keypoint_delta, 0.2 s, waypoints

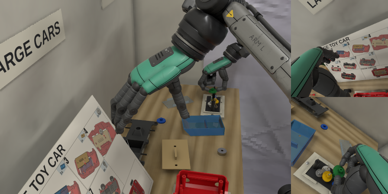R 233 593 1063, -2 98 -18, -100 -1 9, 13, tips 17 27 107, 18 65 108, 6 44 68, -10 41 60, -21 40 55. L 3 314 482, 0 100 0, 99 0 15, 96, tips 15 12 123, 21 -106 124, 4 -106 125, -13 -107 122, -28 -104 102. Base. Camera 654, -1 50 87, 100 3 0

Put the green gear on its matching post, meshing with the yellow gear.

R502502502488499496497498496t500502499i500496499m500500500r500500500l500500500 L500500500 B500500500
